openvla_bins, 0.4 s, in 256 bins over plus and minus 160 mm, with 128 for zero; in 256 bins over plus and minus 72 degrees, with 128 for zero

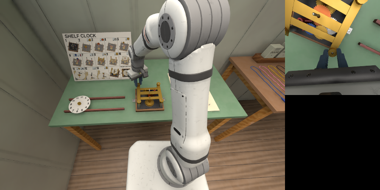R -27 -73 731, 0 60 80, -83 44 -33, 22. Camera 625, 0 -60 -80

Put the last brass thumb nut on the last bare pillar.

128 128 128 128 128 129 85
